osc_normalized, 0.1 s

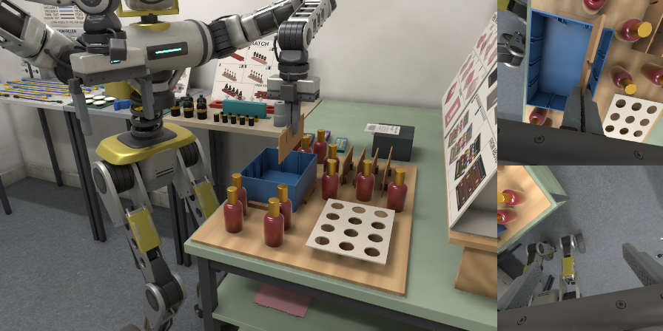R 317 -249 270, 0 0 -100, 0 -100 0, 110. L 410 129 177, 0 1 -100, 93 37 0, 2. Base. Camera 960 -537 478, -66 62 -42, 69 72 -3

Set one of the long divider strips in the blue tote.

[0.000, 0.000, 0.000, 0.000, 0.000, 0.000, -1.00, -0.004, -0.007, -0.018, 0.000, 0.000, 0.000, 1.00, 0.000, 0.000, 0.000]
